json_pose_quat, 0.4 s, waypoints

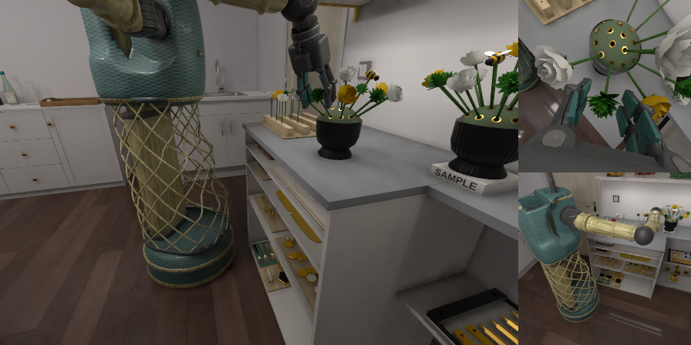R 735 -418 1077, 26 35 -90, 90 -42 9, 53. Base. Camera 734 -1091 1146, -22 89 -40, 97 23 -1
{"arm": {"position": [0.735, -0.418, 1.077], "rotation": [0.077, -0.818, -0.531, -0.206], "gripper": 0.053}, "base": [0.000, 0.000, 0.000]}

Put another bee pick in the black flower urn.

{"arm": {"position": [0.720, -0.424, 1.123], "rotation": [0.076, -0.817, -0.536, -0.196]}}
